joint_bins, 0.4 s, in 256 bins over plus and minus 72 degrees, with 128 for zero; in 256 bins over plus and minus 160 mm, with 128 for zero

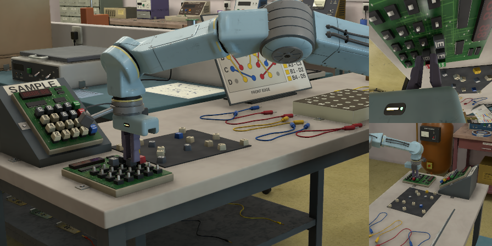R joints 19 71 -57 56 29 90 88, 581 -436 909, 1 1 -100, -1 -100 -1, 14. Torso joints 541. Camera 1334 548 1259, -66 -71 -23, -73 68 -2

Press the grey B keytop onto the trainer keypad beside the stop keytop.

128 128 128 129 128 127 128 105 129
